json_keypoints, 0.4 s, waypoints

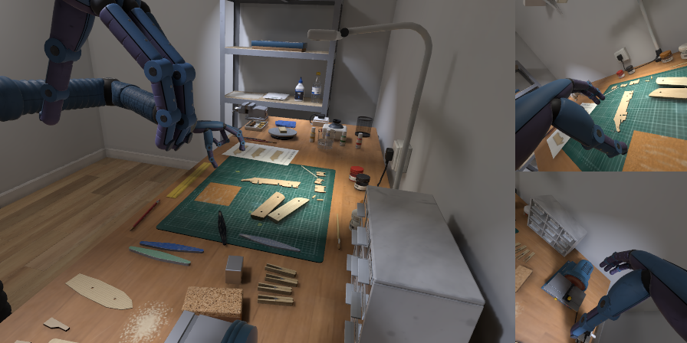R 854 -118 417, 0 0 -100, 100 0 0, 116, tips 15 -27 139, 23 111 142, 6 111 142, -11 111 137. L 711 586 115, 47 12 -88, -62 -65 -43, 93, tips 15 13 142, 23 -95 143, 6 -95 142, -8 -31 70. Camera 1058 -362 499, -23 89 -40, 96 27 4
{"right": {"points": [854.0, -117.7, 536.8, 785.6, -117.9, 417.0, 921.8, -118.0, 416.7], "thumb": [15.0, -27.0, 138.7], "index": [23.1, 110.7, 142.2], "middle": [6.1, 111.0, 142.1], "ring": [-10.6, 111.5, 137.5]}, "left": {"points": [654.6, 570.8, 220.5, 675.6, 548.9, 91.5, 745.8, 622.6, 139.5], "thumb": [15.3, 12.7, 141.8], "index": [23.4, -94.8, 142.7], "middle": [6.3, -94.8, 142.3], "ring": [-8.2, -31.4, 70.0]}}

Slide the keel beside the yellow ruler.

{"right": {"points": [853.8, -117.7, 536.8, 785.6, -117.9, 416.9, 921.8, -117.9, 416.7]}, "left": {"points": [704.0, 590.9, 226.0, 720.0, 565.1, 99.1, 768.1, 650.3, 129.1], "thumb": [15.3, 6.4, 142.2], "index": [23.5, -88.5, 142.7], "middle": [6.2, -88.3, 142.3], "ring": [-8.2, -31.4, 70.1]}}
